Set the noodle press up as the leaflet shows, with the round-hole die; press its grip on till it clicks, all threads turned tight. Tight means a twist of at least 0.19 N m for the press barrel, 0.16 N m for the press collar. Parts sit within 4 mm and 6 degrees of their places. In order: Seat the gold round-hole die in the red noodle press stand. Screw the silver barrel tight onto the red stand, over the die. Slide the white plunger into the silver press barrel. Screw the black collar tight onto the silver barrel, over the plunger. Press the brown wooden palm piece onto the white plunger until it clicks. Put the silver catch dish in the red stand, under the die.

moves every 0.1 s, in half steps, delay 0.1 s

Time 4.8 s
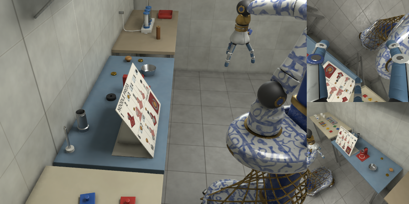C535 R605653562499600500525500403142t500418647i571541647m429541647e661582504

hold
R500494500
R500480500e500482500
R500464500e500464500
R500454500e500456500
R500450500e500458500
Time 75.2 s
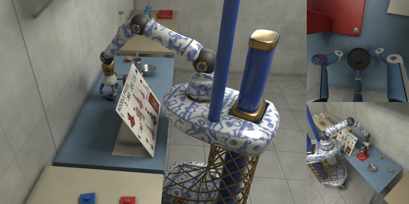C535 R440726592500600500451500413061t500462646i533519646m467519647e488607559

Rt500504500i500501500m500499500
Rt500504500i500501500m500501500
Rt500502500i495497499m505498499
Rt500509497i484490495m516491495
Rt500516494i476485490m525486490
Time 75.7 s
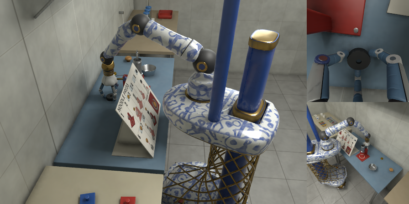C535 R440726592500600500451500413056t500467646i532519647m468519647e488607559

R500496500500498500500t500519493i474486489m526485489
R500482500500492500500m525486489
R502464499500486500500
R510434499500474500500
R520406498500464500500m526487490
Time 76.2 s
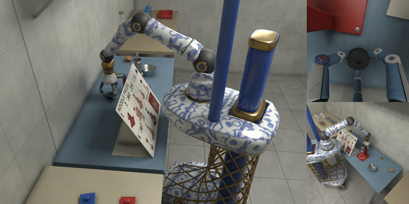C535 R440722592500600500456500410052t500467646i530517646m469517646e490604559

R527386500500458500500
R534380501499456498500
R538380501499456498500
R541380505499456498500e564428485
R547382509499456498500e566434483
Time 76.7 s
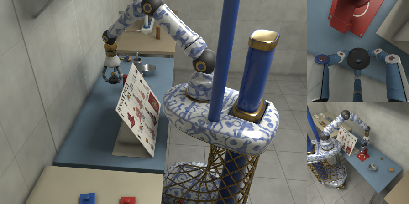C535 R448694591499600500493500400052t500467646i530517646m469517646e504583557

R551384512498456499500e569440486
R555388517498456499500
R561392522499456498500
R569404530499456498500
R576418538499456498500
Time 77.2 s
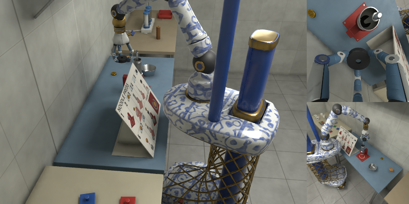C535 R462663595499600500533501406052t500467646i530517646m469517646e523567553

R574446547498458499500
R566474547498464499500
R546500536499476498500
R527512521500488500500e518502518
R511510509500496500500e515502516
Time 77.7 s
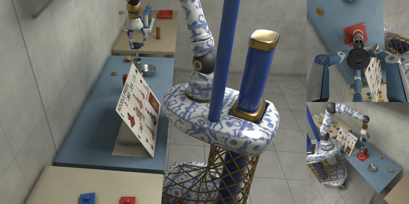C535 R479651606500600500563500422052t500467646i530517646m469517646e535562553

hold
hold
hold
R496514499
R493528498m526488489
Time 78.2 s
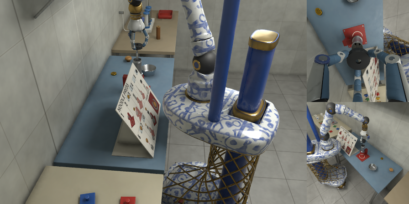C535 R481653607500600500565500424052t500467646i530517646m469517646e536562555

R494534500
R498534501
R500532500
R500530500
R500532500
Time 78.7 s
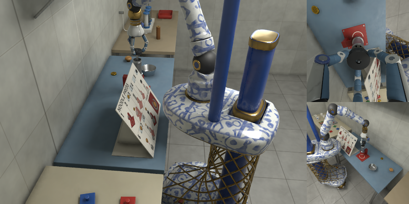C535 R480661607500600500565500424052t500468646i530517646m470517646e534564558

R502538499
R502532499
R500522500i474488489
R500516500
R500514500
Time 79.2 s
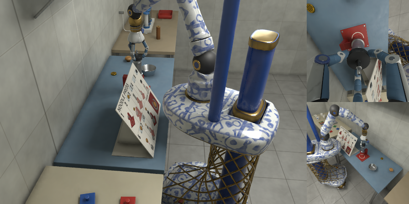C535 R480670607500600500565500424052t500468646i530517646m470517646e532566560

hold
hold
R500502500500548500500t500517494i476488490m525488490
R500502500500594500500t500515495i477489492m523489491
R498504499500612500500t500514495i478489492m522490492
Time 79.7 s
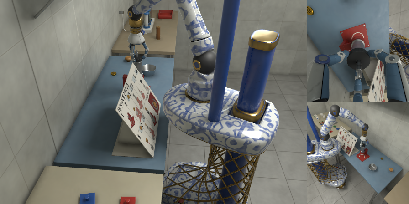C535 R480671607500600500553500415052t500468646i530518646m470518646e531566560

R498504499499614498500i479490492m521490492
R498502499499616498500t500513496i479490493m520490493
R498504499502616499500i479491493m519490493
R498504499502614499500
R496502499500614500500t500513496m518490494
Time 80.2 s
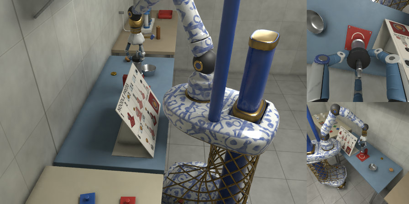C535 R480671607500600500453500412053t500467646i531517646m471518646e527566556

R496504499500614500500
R496504499500616500500i479492494m517491494
R494502500500616500500
R494502502500616500500
R494504502502616499500
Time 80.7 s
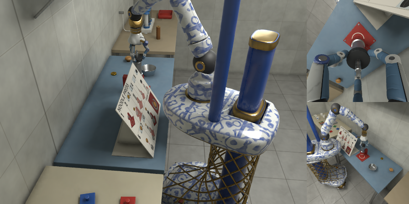C535 R480671606500600500400500498053t500466646i531517646m470517646e523567553

R494504502502614499500
R494502502500616500500
R494502502500616500500i481494494
R496504501502616499500
R496504501502616499500e472510477
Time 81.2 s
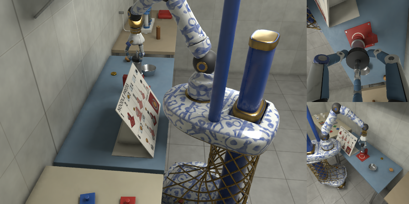C535 R480672606500600499450501587053t500466646i530517646m469516646e519568549

R497502503502616499500
R497502503502614499500
R497502503500614500500i483492494m520493494
R497502503500614500500
R498504501502614499500
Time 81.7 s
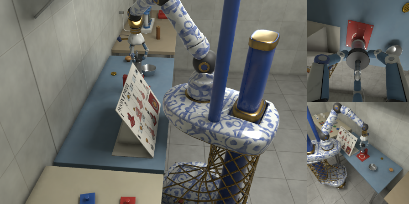C535 R480672606500600500552500585053t500467646i529518646m468516646e512570543

R498502501502614499500
R498502501500616500500
R498504501500616500500i482490494m520491493e464524477
R498504501500616500500
R498502501499616498500
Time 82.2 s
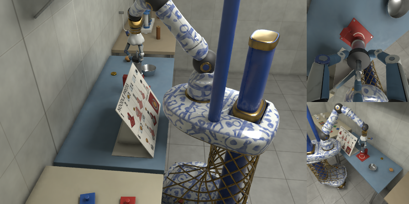C535 R480672607500600500600500496053t500468646i530518646m469518646e505574537

R498502499499616498500
R498504499500608500500t500509497i486493496m514492496
R497504497500572500500t500503499i495497499m505497499
R497502497500532500500t500499500i499500500m499500500
R498502499500496500500t500499500i500501500m498500500
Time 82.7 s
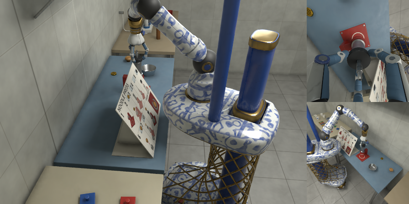C535 R480672607500600500555500417054t500467646i532517646m471519646e498581533

R498502499500466500500t500499500i500502500m497501500
R498502499498428501500t500498500i500501500m497501500
R500500500498398501500t500493500i504502500m495503500
R501496502501386502500m496502500e528476519
R500496500501384502500t500495500i504502499m497501500
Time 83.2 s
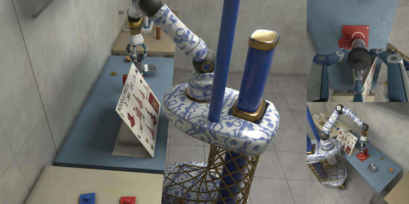C535 R480672607500600500586499450062t500463646i535521647m467520646e501578535

R500498500500382500500i501500500
R502500501500384500500
R500500500498382501500
R500498500498382501500
R501498502498384501500
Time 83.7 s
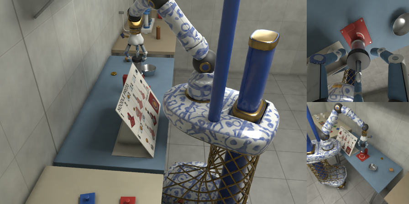C535 R480672606500600500584500554068t500458646i537521647m464521646e509572541

R502500501501382502500t500499501
R500500500501382502500
R502500499498384501500
R500500500498382501500
R501500502500382500500e517496514
